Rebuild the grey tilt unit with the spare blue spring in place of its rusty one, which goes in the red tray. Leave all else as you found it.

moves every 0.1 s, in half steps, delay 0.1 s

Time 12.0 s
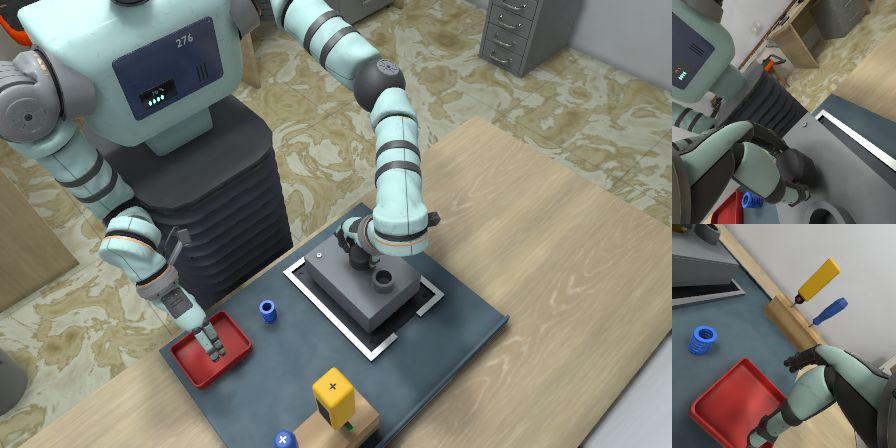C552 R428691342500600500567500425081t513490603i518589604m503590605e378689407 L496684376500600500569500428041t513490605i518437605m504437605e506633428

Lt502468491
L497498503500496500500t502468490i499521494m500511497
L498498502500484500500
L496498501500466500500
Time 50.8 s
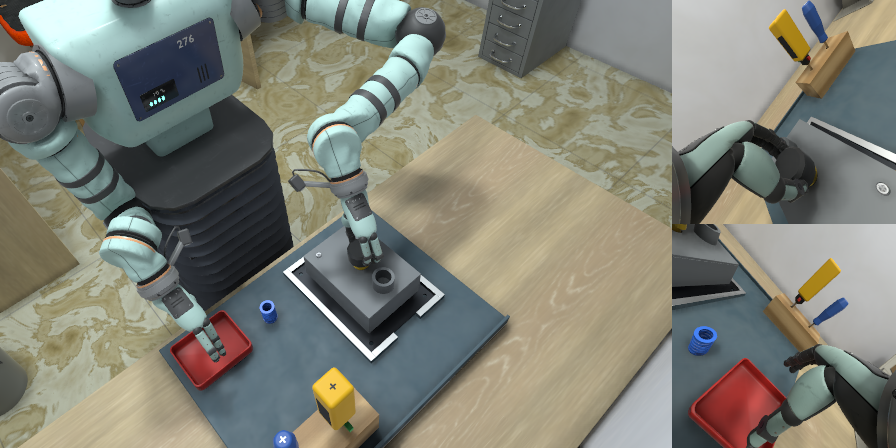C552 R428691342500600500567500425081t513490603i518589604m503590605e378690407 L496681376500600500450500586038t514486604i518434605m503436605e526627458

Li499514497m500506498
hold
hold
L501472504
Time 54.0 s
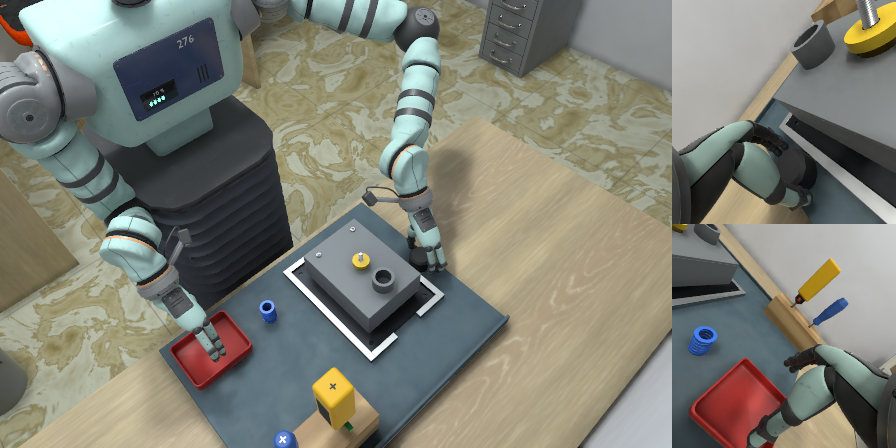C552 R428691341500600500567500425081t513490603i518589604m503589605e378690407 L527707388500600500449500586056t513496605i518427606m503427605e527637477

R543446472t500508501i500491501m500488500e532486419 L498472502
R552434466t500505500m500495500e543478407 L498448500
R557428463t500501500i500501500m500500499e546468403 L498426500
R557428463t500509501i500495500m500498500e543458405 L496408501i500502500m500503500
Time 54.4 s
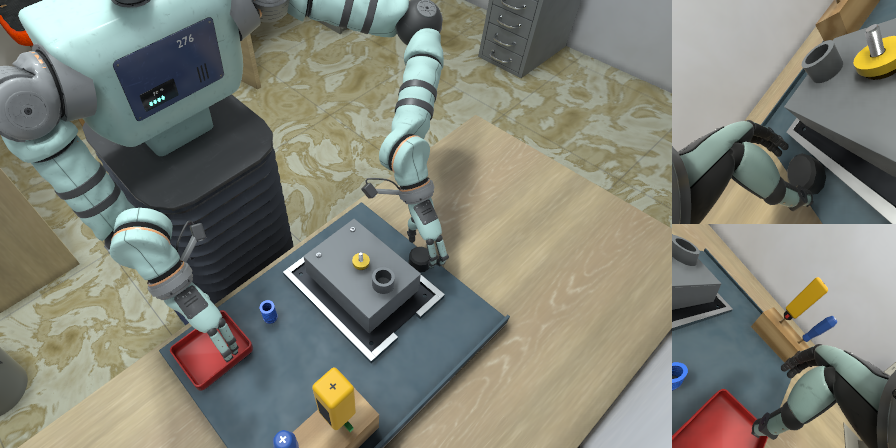C552 R439678335500600501567501425067t513499605i518579606m503578605e385687390 L527699388500600500449500586056t513496605i518427606m503427605e528634478

R557426465t500502500i500499500m500498500e539450406 L494400501t500494500i500504500m500505500
R557426465t500506500i500498500m500497500e535444407 L486406497500504500500t500492500i500504500m500505500
R557428463t501514499i500492500m500494500e528436408 L475436493500516500500t500498500i500504500m500505500
R559430464t500502500i500498500m500498500e524428411 L464466488500528502500t500498500i500503500m500503500
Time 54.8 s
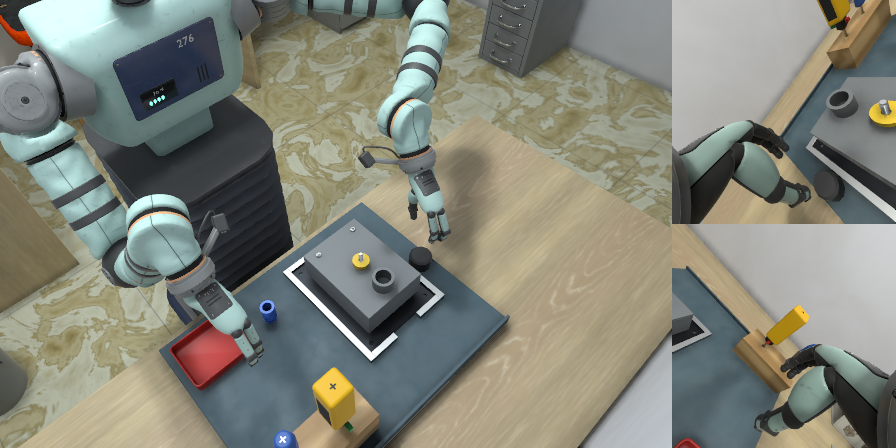C552 R453663326499600500567501425060t513505605i518577606m503577605e395676369 L525679387500600500452500588047t513490605i518430605m504431605e530622480

R562436460t500495500i500501500m500501501e528426428 L456484484500532502500t500502500i500500499m500501500
R567444457 L450494483500534500500t500497500i500503500m500501500
R573458457m500502500 L449496483500534500500t500501499i500501500
R575472455 L449496483500534500500t500498499
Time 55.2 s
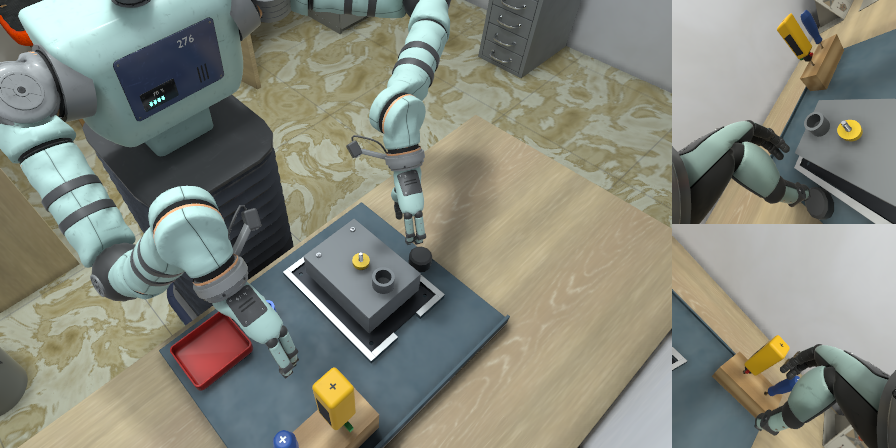C552 R468650317499600501566501425060t513503605i518576606m503576606e402659354 L515677384500600500475500597044t513490605i518433605m504433605e530620478

R567486457 L450498483500534500500t500496500i500503500m500502500
R559496464 L450498483500534500500t500498500i500499500m500499500
R543502472 L450496483500532500500i500499500m500499500
R529502482 L450498483500532502500i500499500m500499500
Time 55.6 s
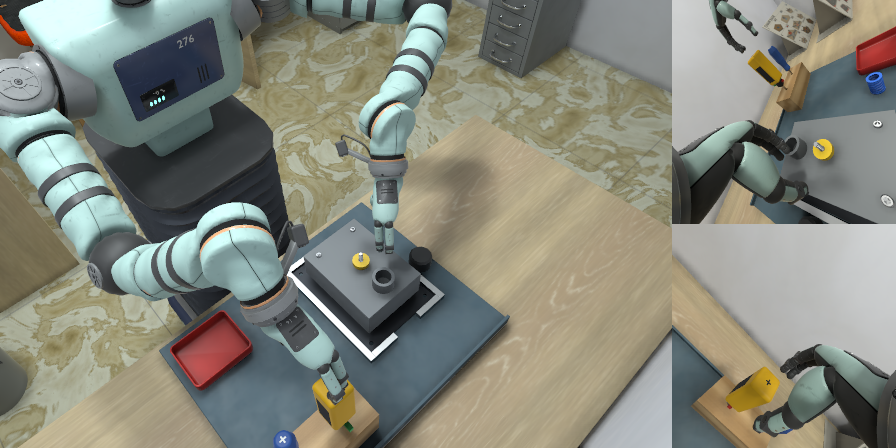C552 R483647308499600501566502425062t513502605i518576606m503577605e409645348 L504677380500600500501500600041t513488605i518434605m504434605e530621473

R516500491 L460502485500530502500
R507500495 L470506487500524500500
L481508492500518500500
L489508494500512500500
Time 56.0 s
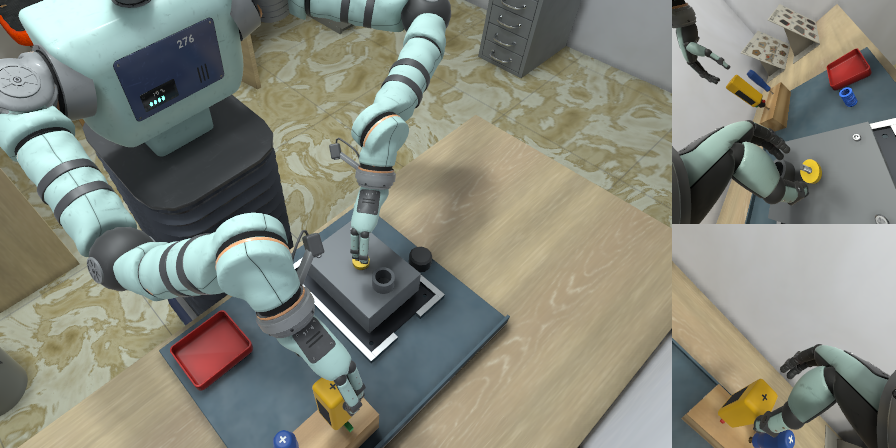C552 R486648305500600501567501425062t513502605i518576606m503577605e411641347 L497678376500600500522500598042t513488605i518434605m504433605e529623467

L493506496500506500500
L494502499500504500500
hold
hold
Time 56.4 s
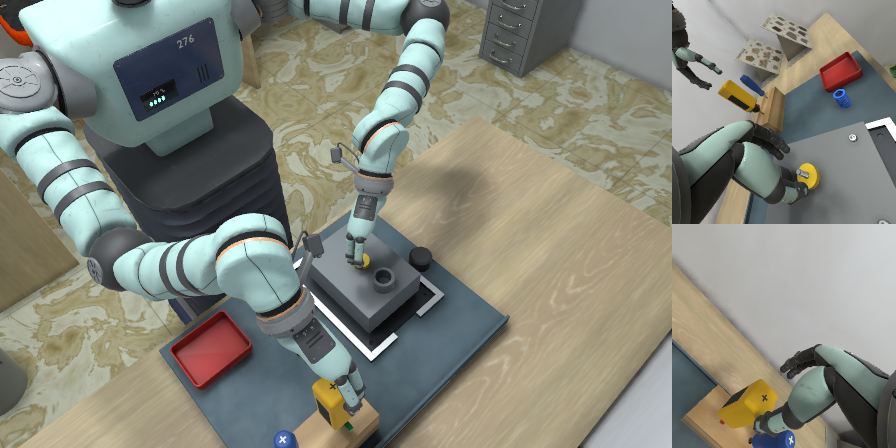C552 R486648305500600500567500425062t513502605i518576606m503577605e411641347 L496680375500600500527500596042t513488605i518434605m504433605e528624465

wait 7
R495494503
R495492503
hold
hold
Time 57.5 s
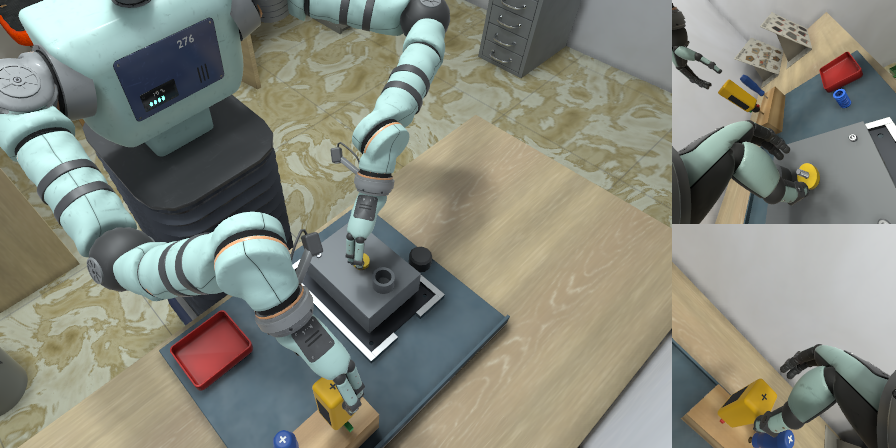C552 R486648305500600500567500425062t513502605i518576606m503577605e411641347 L496680376500600500527500596042t513488605i518434605m504433605e528624466

R496518501498500500500 L498510502t500499500i500501500m500501500
R494542499t500501500i500499500m500499500 L500524502
R495554497t500502500 L500528502
R496558499t500511500i500494500m500496500 L498526502t500497500i500503500m500503500
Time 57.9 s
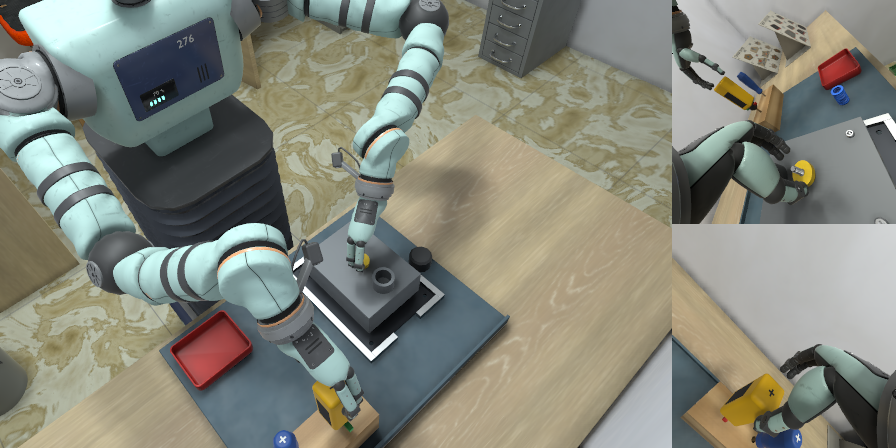C552 R486654305500600499567500425061t513502605i518576606m503576605e410644348 L496684376500600500527500596041t513488605i518434605m504434605e528626465

R498556502t499500500i500501500m500499500 L497524503t500492500i500508500m500508500
R498550502t500508500i500495500m500496500 L497520503t500498500i500501500m500501500
R498538502t500499500i500500499m500498500 L498512502t500493499i500504499m500502499
R498526502t500505500i500493500m500492500 Lt500497500i500504500m500504500
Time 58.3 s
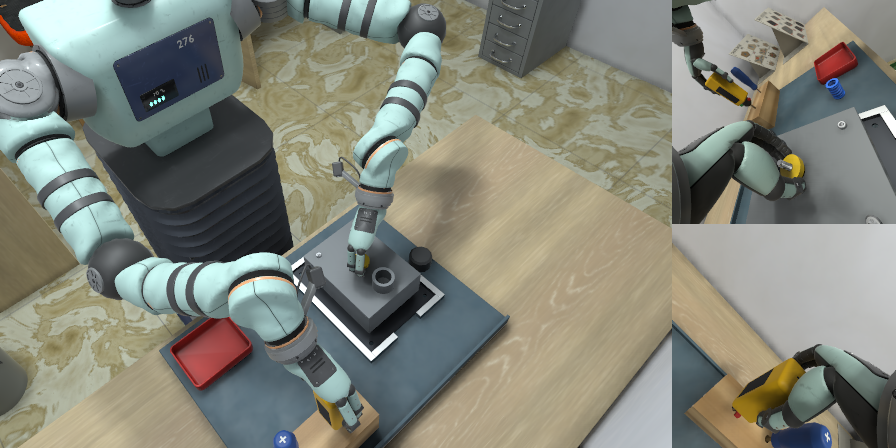C552 R486667305500600500567500425052t513508605i518573606m503573605e406650349 L496689376500600500527500596032t513483605i518438605m504438605e527629466

R497512503t500509500i500490500m500488500 Lt500496500
R495502503t500509499i500488500m500488500 Lt500502500i500499500
Rt500495500i500488500m500489500 Lt500497500i500501500m500500499
R498498500t501508498i500496499m500498499 Lt500490498i500505499m500501499
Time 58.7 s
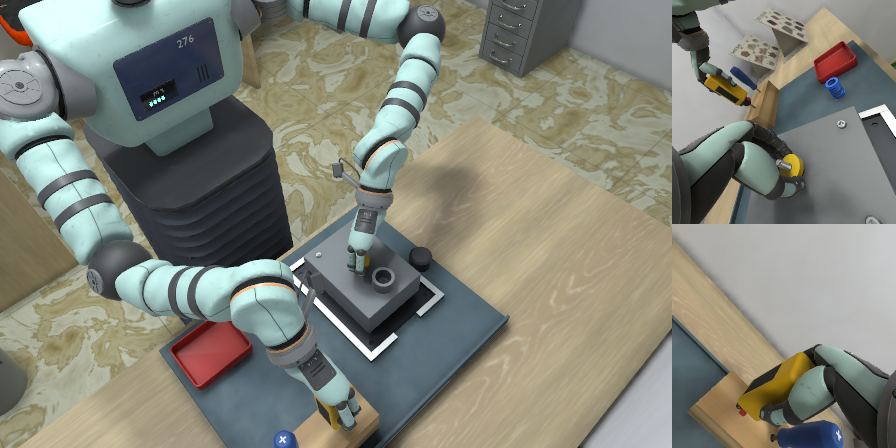C552 R485669305500600499567500425039t513513605i518564606m503564606e405651350 L496689376500600500527500596028t513482605i518441605m504442606e527630466

Rt501522495i500490497m500496497 Lt501487497i500508498m500502499
Rt502534490i499485495m500494497 Lt501491498i500506499
Rt502530491i499483495m500492497 Lt501491498i500507498m500504499
Rt503531491i499479495m500488497 Lt501491498
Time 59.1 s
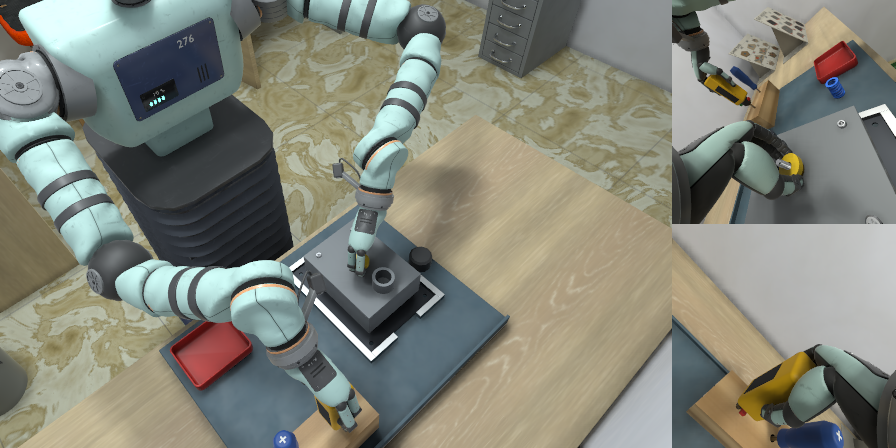C552 R485669305500600499567500425036t513515604i518563605m503564605e405651350 L496690376500600500527500596025t513479604i518441605m503441605e527630466

Lt501489497i499509498m500505499
Lm500504499
Rt503531490 Lt501488497
hold
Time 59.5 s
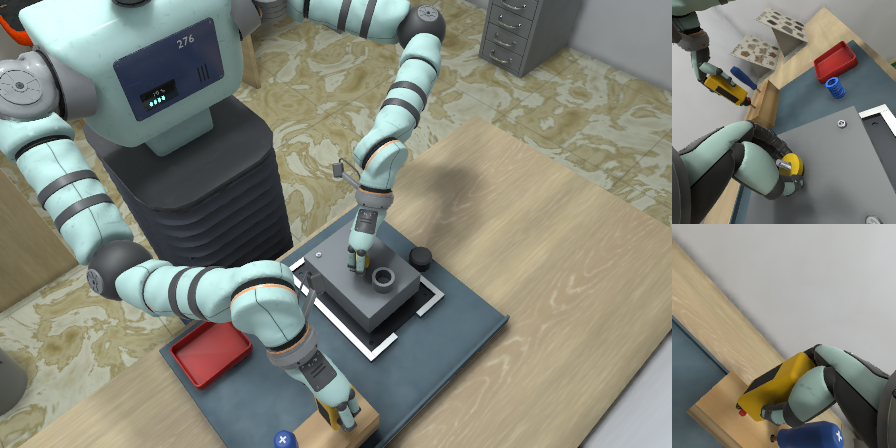C552 R485669305500600500567500425036t513514604i517563605m503563605e406651350 L496689376500600500527500596024t513479604i518442605m503442605e527630466

R498492502 L498494502t501487497i500509498
R498472502 L498478502
R498448502 L498460502i500510498m500504499
R497430503 L497452503t501486497
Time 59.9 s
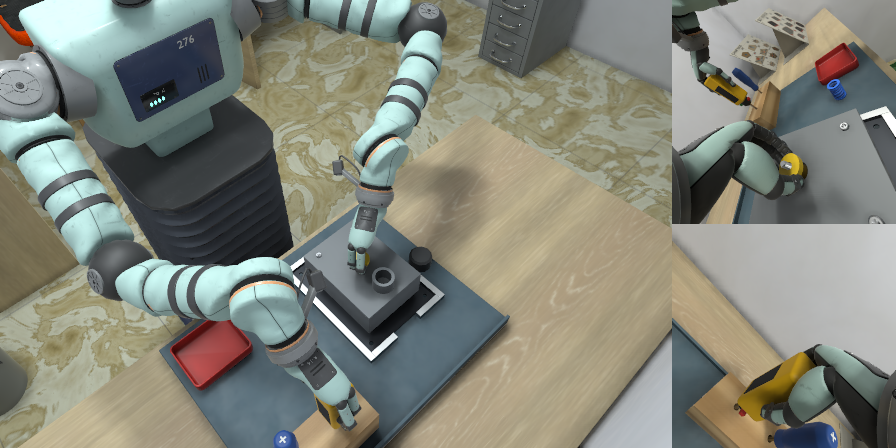C552 R486666305500600500567500425036t513514604i517563606m503563605e406651349 L496687376500600500527500596024t513479604i518442605m503442605e527629466

R497420503 L499454506500498500500
R496420507e517460489 L507466514500492500500
R496426518 L513480523500482500500t502485496i499511497
R492448547 L521492533500474500500m501505499
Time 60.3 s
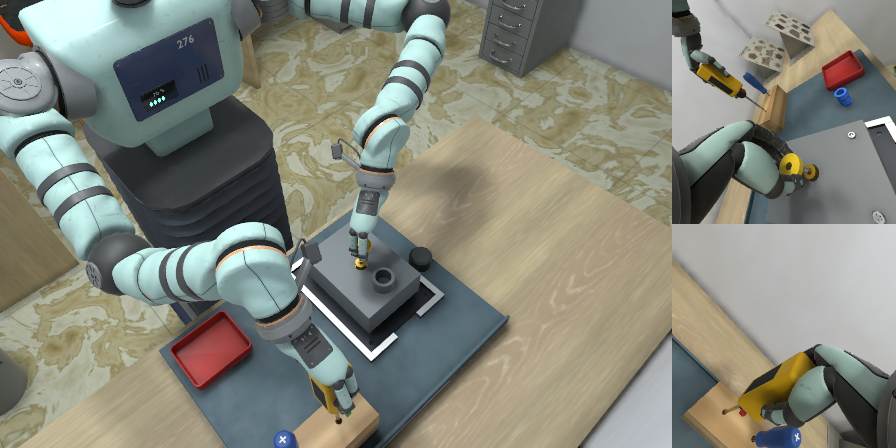C552 R485650306500600499567500425036t513514604i517563606m503563605e409644348 L497679378500600500522500598024t513479604i518442606m503442605e529623468

R487470577 L526498542500470500500
R484484593e500530518 L529500547500468500500
R484490601e490522508 L529500547500466500500
R482494601e494518509 L527502545500466500500
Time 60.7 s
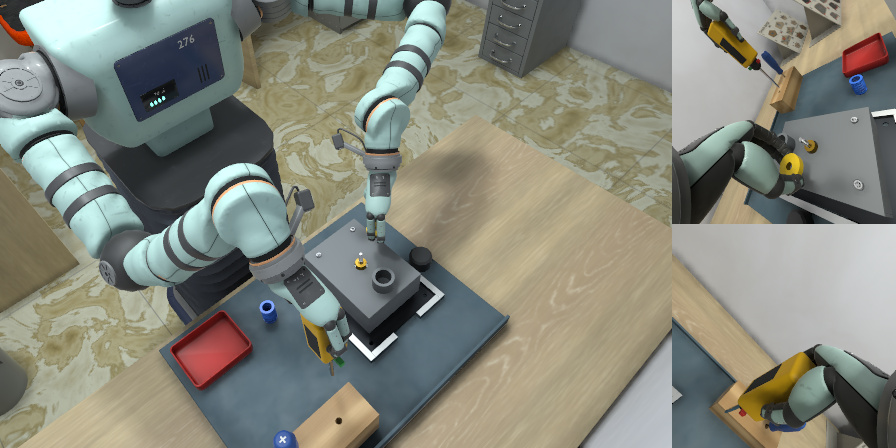C552 R483645322501600499567499425036t513514604i517563606m503563605e411647351 L504679387499600500498500600024t513479604i518442605m504443605e530622477

R483494599t501531490i500480494e497512505 L527502545500466498500
R485494599e497500495 L529502545502466498500
R485492599e494482482 L528504543502468500500
R485492599502500500500e490454463 L524518538500472500500
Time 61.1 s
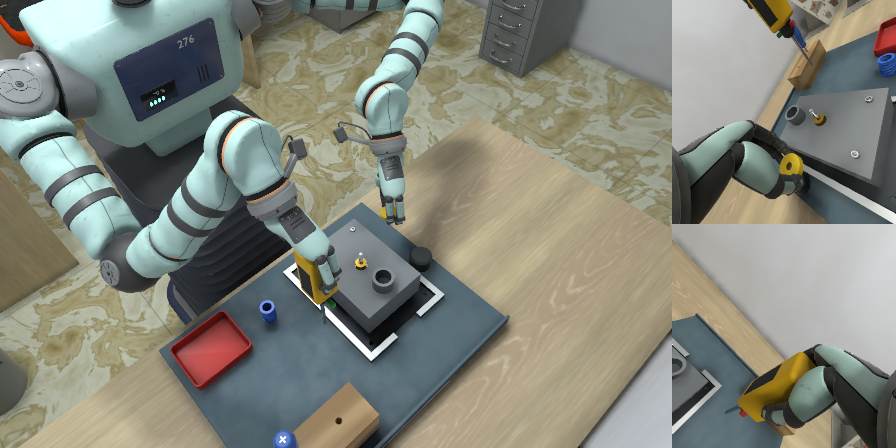C552 R480644344501600499567498425036t512514604i518563605m503563605e410650352 L511680397500600500472500596024t513479604i518442605m504443605e530621487

R484492601e491422447 L518538531500476498500
R481494598e499398449 L508564518500486498500
R482494592e508390465 L501582506e493548492
R484500582e516404485 L498580502
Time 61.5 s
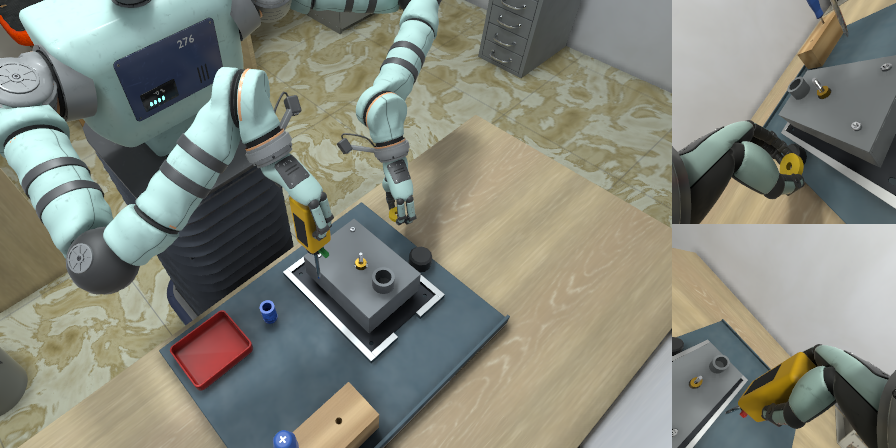C552 R477643366501600498567498426036t511514604i518563605m503563605e408634342 L514691402500600500459500591024t513479604i518442605m504443606e529625492

R489506571e520426500 L498570502500500500500
R492510554t504531490m501488496e521450509 L496554501
R496512538e515468507 L496540501t501488497i499508498m500503499
R498508520e509486506 L498528500t500496499i500503499m500501499
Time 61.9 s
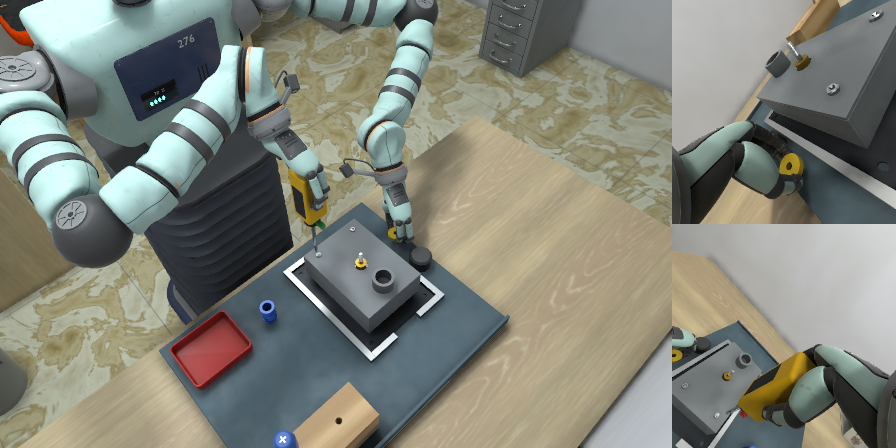C552 R476646380501600499567499425036t512514604i518563605m504563605e413617341 L514706402500600500459500591024t513479604i518442605m504443606e527635490

L498518500t500501500i500499500m500499500
L496506499t500501500i500499500m500499500
Lt500502500i500498500m500498500
L498500502t500502500i500497500m500497500
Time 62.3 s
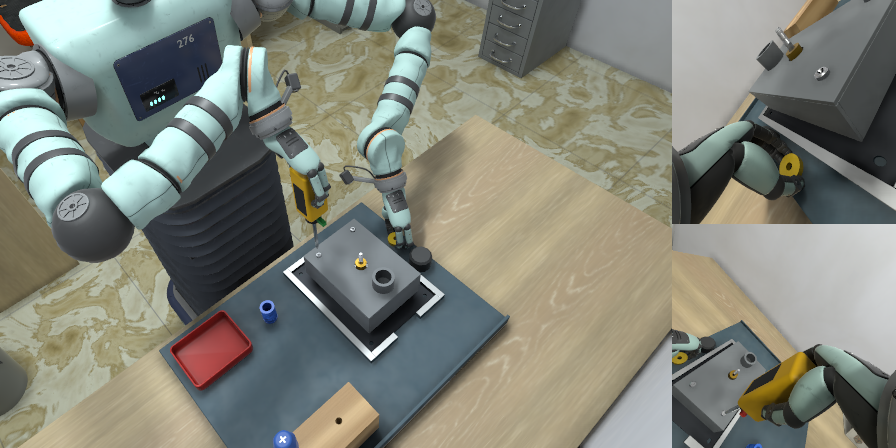C552 R476647382500600499567499426036t512514604i518563605m504563605e414615342 L514710402500600500459500591026t513480604i518441605m504442605e526638490

Lt500506500i500493500m500493500
Lt500511500i500489500m500489500
Lt500512500i500489500m500489500
Lt500511500i500490500m500491500
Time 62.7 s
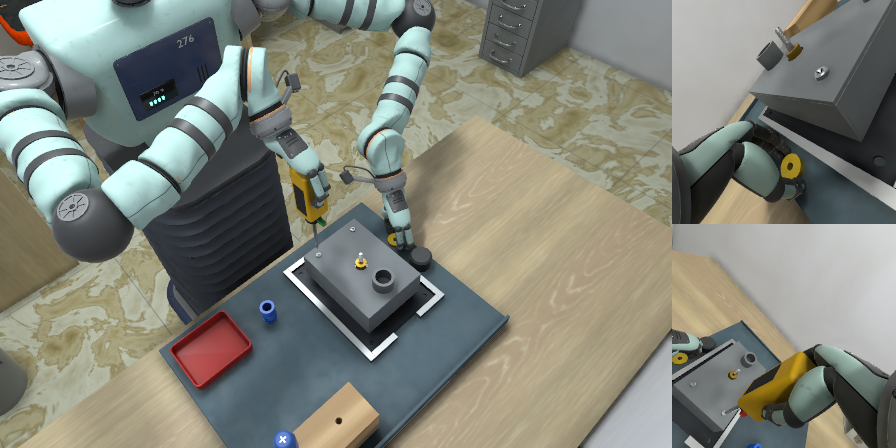C552 R476647382500600499567499426036t512514604i518563605m504563605e414615342 L514710402500600500459500591038t513485604i518435605m504434605e526638490

Lt500508500
hold
Rt505531490 L498494500t500501500i500499500m500499500
L498472500t500494500i500502500
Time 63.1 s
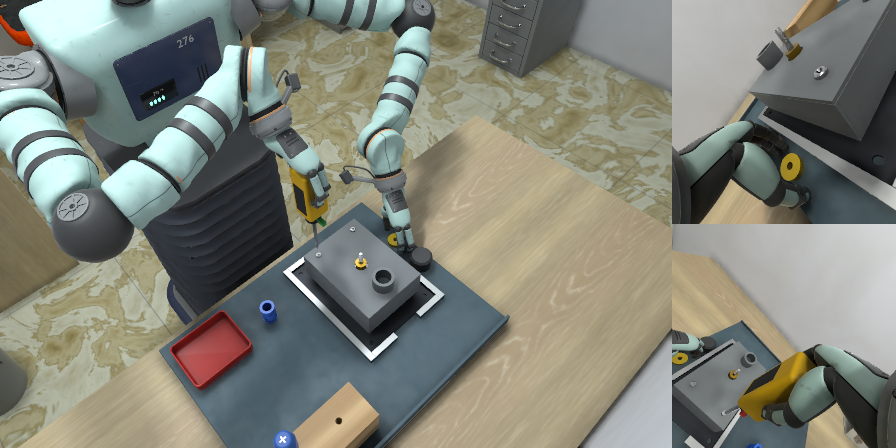C552 R476647382500600499567499426036t512514604i518563605m504563605e414615342 L514710402500600500459500591052t513493604i518429605m504429605e526638490

L500444500t500490500i500505500m500502500
L500424498500504500500t500494500i500504500
L505416497502508500500t500501500i500499500m500500501
L514432493502520500500t500506500i500497500
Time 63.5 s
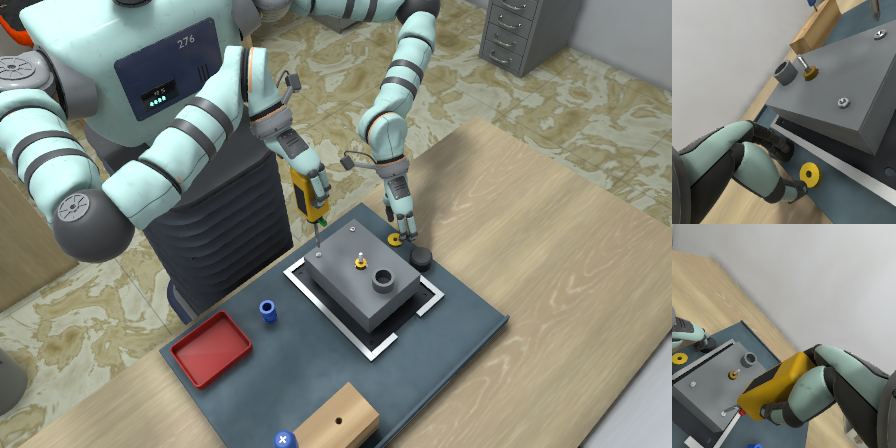C552 R476647382500600499567499426036t514514604i518563605m504563605e414615342 L515698402500600500460500592042t513486604i518432605m504430605e528631491

L523456489500532500500t500506500i500496500m500498500
L527470488500534500500i500498500
L527474488500534500500
L528474486500536500500
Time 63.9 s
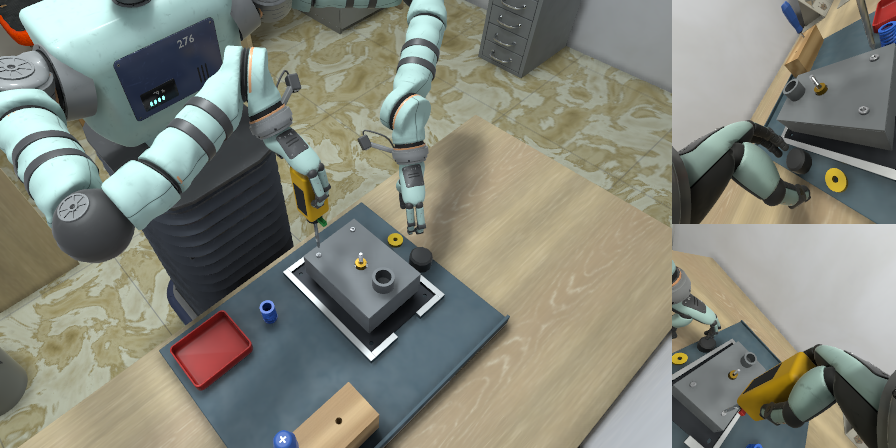C552 R476647382500600499567499426036t514514604i518563605m504563605e414615342 L521689400500600501482499598051t513492604i518429605m504428605e529621491

L526476485500536500500t500501500
L523478487498532498500
L521480490498526498500
L516484493500522500500
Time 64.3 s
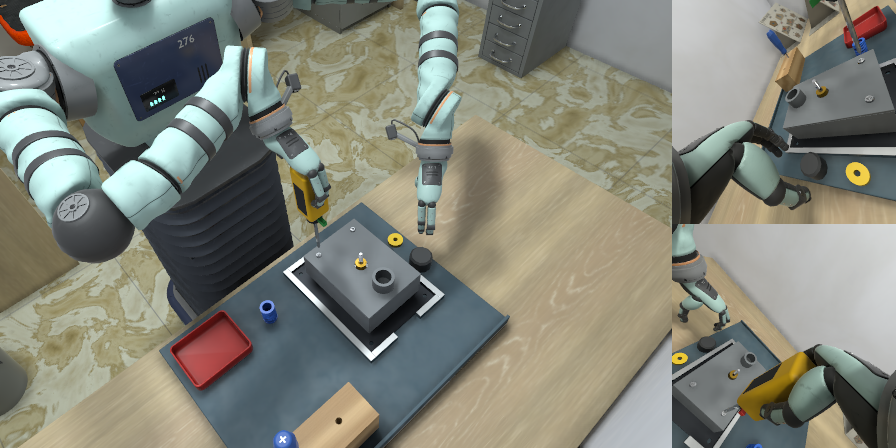C552 R476647382500600499567499426036t514514604i518563605m504563605e414615342 L527684396500600500507500600052t513493604i518429605m504428605e530616489

L510488494500516500500e501498486
L502492498500508500500
hold
L496498501
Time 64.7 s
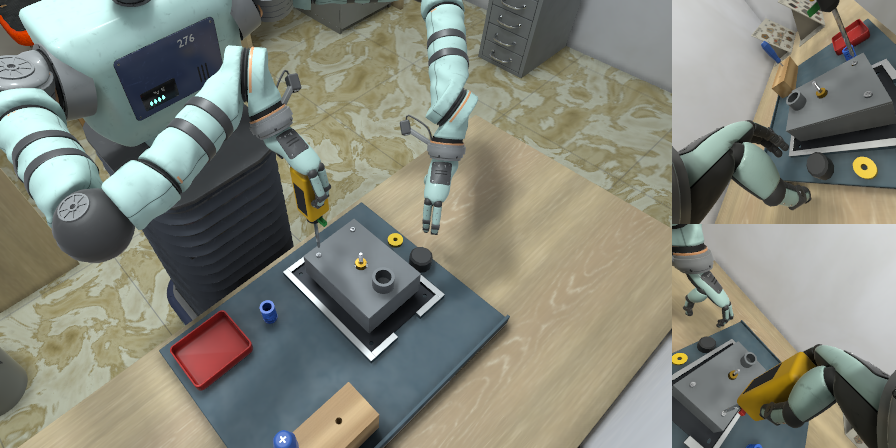C552 R476647382500600499567499426036t514514604i518563605m504563605e413615342 L529682395500600500517500599052t513493604i518429605m504428605e530615487

R496494501t502531490
hold
hold
R495504497
R495512493
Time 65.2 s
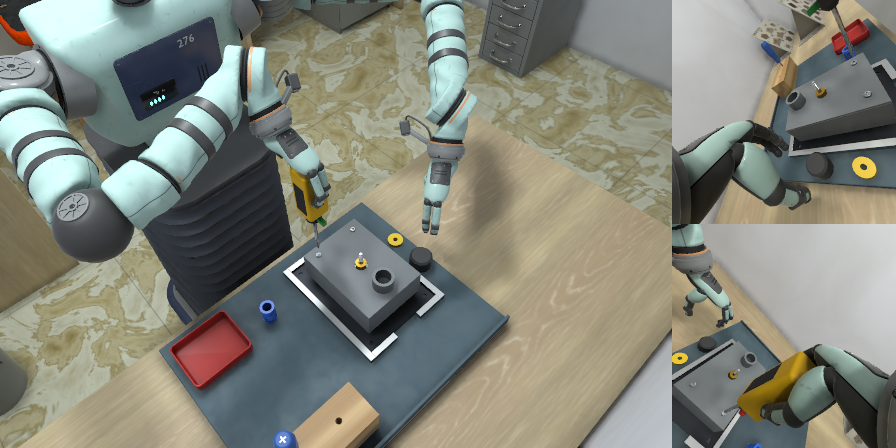C552 R476647382500600499567499426036t513514604i518563605m504563605e413614342 L529683395500600500517500599052t513493604i518429605m504428605e530615487

R495510493
R495504495
R496500499
R496498501
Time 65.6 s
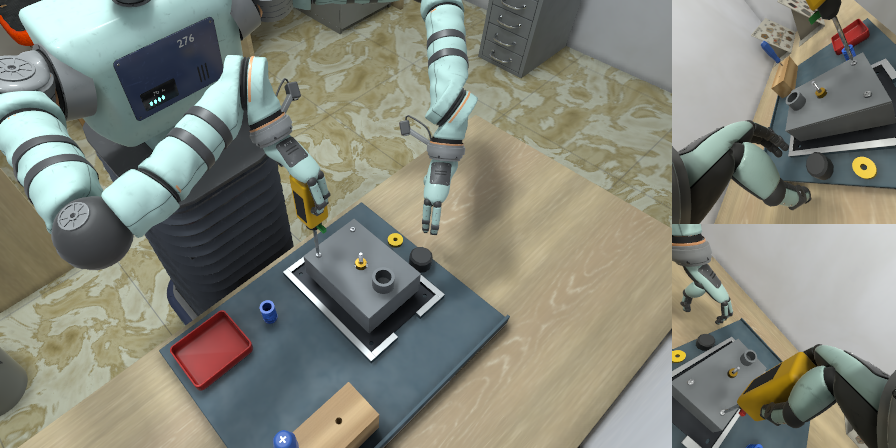C552 R476650380500600499567499425036t513514604i518563605m504563605e412618341 L529683395500600500517500599052t513493604i518429605m504428605e530615487

hold
hold
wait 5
R498498500
R498502500
